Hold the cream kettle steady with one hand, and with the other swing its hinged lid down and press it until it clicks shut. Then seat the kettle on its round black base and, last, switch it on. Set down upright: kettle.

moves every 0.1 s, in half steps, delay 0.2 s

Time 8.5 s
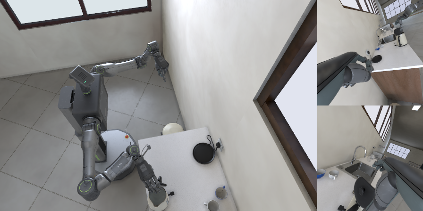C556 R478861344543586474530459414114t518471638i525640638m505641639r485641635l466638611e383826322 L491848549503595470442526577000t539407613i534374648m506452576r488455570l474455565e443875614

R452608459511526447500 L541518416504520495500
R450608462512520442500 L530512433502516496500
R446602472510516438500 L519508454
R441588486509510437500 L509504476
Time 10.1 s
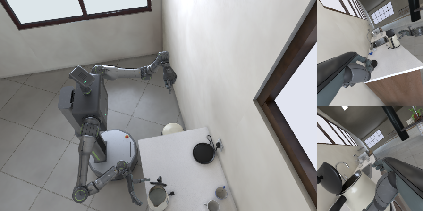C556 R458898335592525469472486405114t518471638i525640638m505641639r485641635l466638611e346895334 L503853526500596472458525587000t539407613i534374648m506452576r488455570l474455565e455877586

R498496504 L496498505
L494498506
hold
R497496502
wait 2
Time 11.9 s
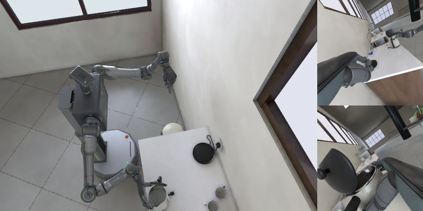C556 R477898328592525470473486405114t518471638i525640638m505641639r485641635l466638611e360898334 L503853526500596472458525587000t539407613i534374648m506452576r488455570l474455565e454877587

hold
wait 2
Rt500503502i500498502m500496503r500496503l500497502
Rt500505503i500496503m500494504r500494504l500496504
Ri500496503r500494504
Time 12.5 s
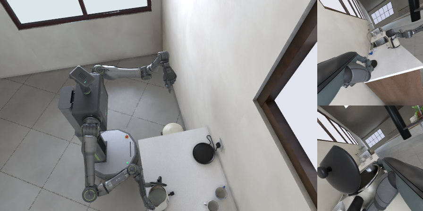C556 R479898328592525470473486405114t518471638i525640638m505641639r485641635l466638611e362899335 L503853526500596472458525587000t539407613i534374648m506452576r488455570l474455565e454877587

Ri500495503m500494503r500494504l500497503
Ri500496503m500495503r500495503l501495504
Rt500502501i500496503m500495503r500494503
Rt500502501i500496503m500496503r500494503l500495503
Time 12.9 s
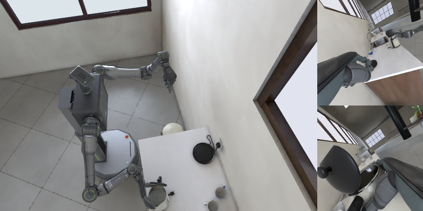C556 R479898328592525470473486405114t518476641i525635641m505634644r485634640l466634615e362899335 L503853526500596472458525587000t539407613i534374648m506452576r488455570l474455565e454877587

Rt500503502i500494503m500495503r500495503l500494504
Rt500504503i501497502m500495503r500496502l500493505
Rt500505503i501499500m500495502r500495501l500496503
Rt501506503m500495501r500495500l500495503
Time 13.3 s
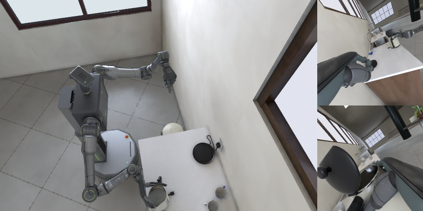C556 R479898328592525470472486405114t517479642i524632645m505628648r485627644l467627619e362899335 L503853526500596472458525587000t539407613i534374648m506452576r488455570l474455565e454877587

R499498503t501506503i500499500m500499500r500495500l500496502
Rt501505502r499500500
Rt501516504i500492503m500495501r500499501l500501499
R498496501501500502500t501534505i500483505m500490501r500497501
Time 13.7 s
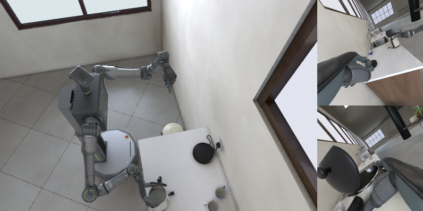C556 R479898328592525470472486405114t517483645i525631644m505625649r485623644l467621623e362899335 L503853526500596472458525587000t539407613i534374648m506452576r488455570l474455565e454877587

Rt502547503i500475506m500484501r501492502l500502499
hold
R500496500500500500500t501549504i500473507m500479500r500491502l500499501
Rl500496502
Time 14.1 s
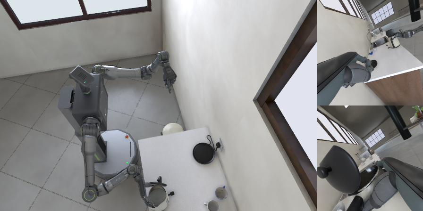C556 R479898328592526470473486405114t517488646i525628645m505625649r485623645l467621623e362899335 L503853527500596472458525587000t539407613i534374648m506452576r488455570l474455565e454878587

Ri500474507r500492501
Rt501552504m500482500r501494501
R501498502
R501496502
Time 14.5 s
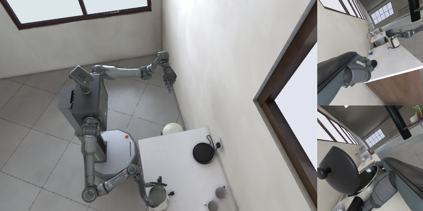C556 R479898328592525470473486405114t517485646i525628646m505623649r485622645l467618625e362899335 L503853526500596472458525587000t539407613i534374648m506452576r488455570l474455565e454877587

R500488500 L498498501
R498474501 L499498498
R499456503 L501500497
R500440512500498500500 L498500497502502499500
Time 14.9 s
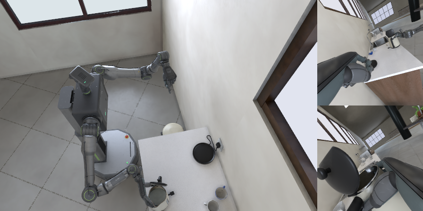C556 R479898328592525470473486405114t517485646i525629646m504623649r485622645l467617625e362898334 L503853526500596472458525587000t539407613i534374648m506452576r488455570l474455565e454877587

R507440535499490498500t508552505i500474506l500505497 L496498498
R520454560499482498500t513552505l500503498 L496498498
R532470581500474500500 L500500496500502500500
R542482594500470500500t513552505i499475506r500492501l500502499 L502502492500504500500
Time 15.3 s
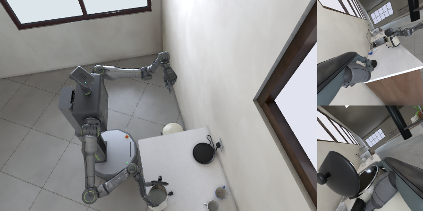C556 R480892329592526471474486404114t510485645i525628646m504623649r485623645l467620624e364892331 L503853525500596473458525588000t539407613i534374648m506452576r488455570l474455565e455877586

R545486599502468499500 L505502488
R544490602502466499500 L504502486501504497500
R545490604502466499500 L502500485501504497500
R543490605502466499500 L501500483502506499500
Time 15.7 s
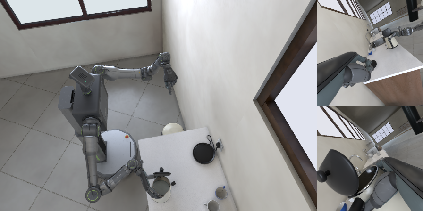C556 R486889341595526484487485402114t514485646i525628646m503623649r484622645l467623622e369900335 L504854524499596473460524588000t539407613i534374648m506452576r488455570l474455565e455877584

R546490605500466500500 L503500482502506499500
R546492605500464500500 L505502481502506499500
R548492604503464501500 L506504478501506497500
R546492605503464501500 L505504476499506498500
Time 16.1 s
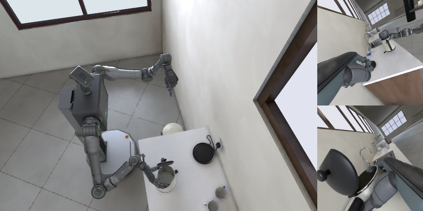C556 R495889361597525504508486401114t515485646i524628646m503623649r484622645l467624622e374911344 L505854520499597474463524590000t539407613i534374648m506452576r488455570l474455565e457877580

R546490605503466501500t510553505i499475506m502482501r501492501 L505504474501506497500
R546492605500466500500 L505502474502506499500
R548492604502466499500 L507502473502506499500
R548492604502464499500 L507504473502508499500
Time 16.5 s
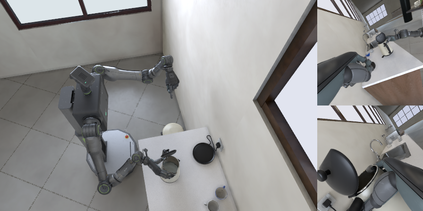C556 R503889376594526520525486404114t515485646i524628646m503623649r484622645l467624622e382920353 L507855516499597475466524591000t539407613i534374648m506452576r488455570l474455565e457877575

R548490604503464501500 L505504474
R548490604501464502500 L504504475501506497500
R546490605501464502500 L503502477501506497500
R547490607501466502500 L503502477501506497500
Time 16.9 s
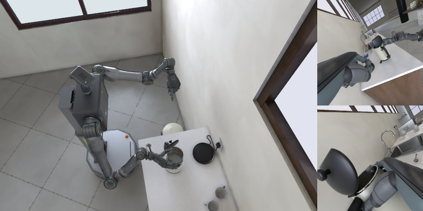C556 R513889396588525540544486412114t516484646i524628646m503623649r484621644l467624622e390927364 L509856511498597476470522593000t539407613i534374648m506452576r488455570l474455565e459875570

R549490606503466501500t509553505i499476506 L504502479502506499500
R549490606503466501500 L502502480
R548490604502464499500 L500502481501504497500
R547490602502466499500 L500500484501504497500
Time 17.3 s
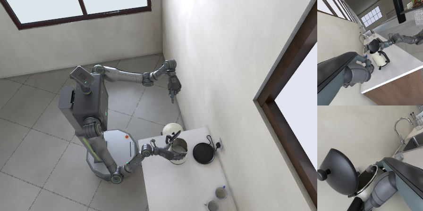C556 R520889412580526554559486420114t516484646i524628646m503623649r484621644l467624622e400931375 L510857507498597477473522594000t539407613i534374648m506452576r488455570l474455565e459875565

R543492596501468502500 L499500487501504497500
R536496584501474502500t507552504i500476506 L499500487
R523510558501480502500 L500500488500504500500
R511526535 L498500489
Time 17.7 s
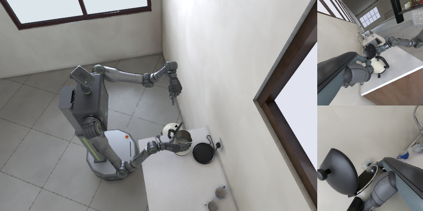C556 R529889429568525568573485433114t517485646i523629646m503623649r484621644l467624622e409932386 L511858504498597477475521594000t539407613i534374648m506452576r488455570l474455565e460874562

R502530515 L498498492
R497530506 L496498493501502497500
R495522503 L497498495
R495518503
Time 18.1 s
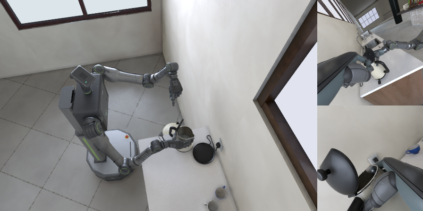C556 R533894439561526575579486441114t516485646i523629646m503623649r484622644l467624622e412933391 L512859501498597478477521595000t539407613i534374648m506452576r488455570l474455565e460874560

Rt507552505r502491502
L497498502
R498502504
Rt504552504i499477506r501493501
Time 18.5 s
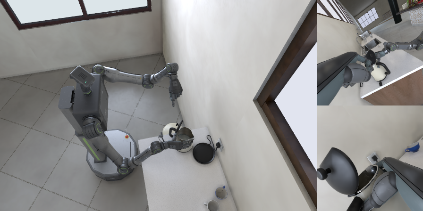C556 R533898439561525576580485441114t518485646i523629646m504623649r484621645l467624622e409935393 L512859500499598478478521595000t539407613i534374648m506452576r488455570l474455565e460874559

hold
hold
Rt502551504m502481500 L501502490500502500500
L505506474502504499500
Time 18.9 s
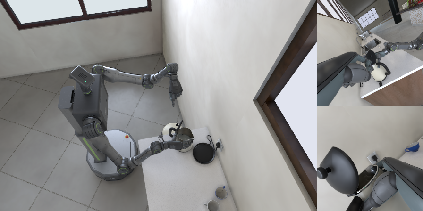C556 R533898439560525576580485441114t519485646i523629646m504623649r485621645l467624622e409935393 L512859500499598478478521595000t539407613i534374648m506452576r488455570l474455565e460874559

L512514446503508498500
L518520424504510495500
Rt501551504i500477506 L520526404506516494500
L519530395506518494500
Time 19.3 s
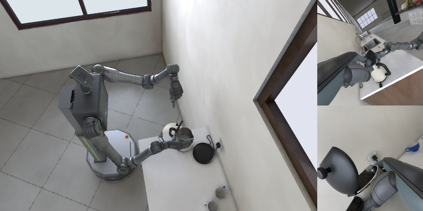C556 R533898439560525576580486441114t518485646i523629646m504623649r485621645l467624622e409935393 L513860497498598479479521596000t539407613i534374648m506452576r488455570l474455565e460873555

R498498501499500503500 L521528406505514492500
L525524425
R499498503 L529516450
L533512469500498496500
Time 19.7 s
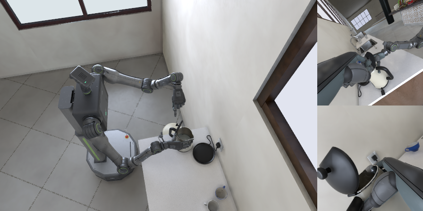C556 R533898439560525576580486441114t518485646i524629646m504623649r485621645l467624622e409935393 L517865480499598482489517598000t539407613i534374648m506452576r488455570l474455565e460869542

Rt500551504i500477506 L537508476500496496500
L543510475499492498500
L549512469499488498500
L552522467499486498500
